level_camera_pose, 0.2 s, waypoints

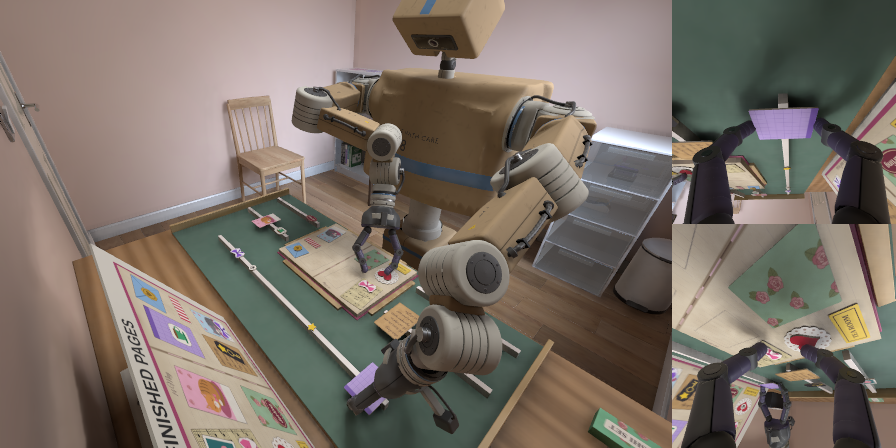R 105 476 580, -8 84 -53, 100 9 -1, 38, tips 0 -28 146, 0 27 146. L 68 489 295, -28 90 32, -75 0 -66, 67, tips 0 42 146, 0 -41 147. Base. Camera 524, 1 52 85, 100 -2 0
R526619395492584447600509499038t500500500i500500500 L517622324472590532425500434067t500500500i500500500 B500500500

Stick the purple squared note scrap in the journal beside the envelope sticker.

R526617395492584447600509499034t500503500i500497500 L517622324472590532425500434052t500498500i500505500
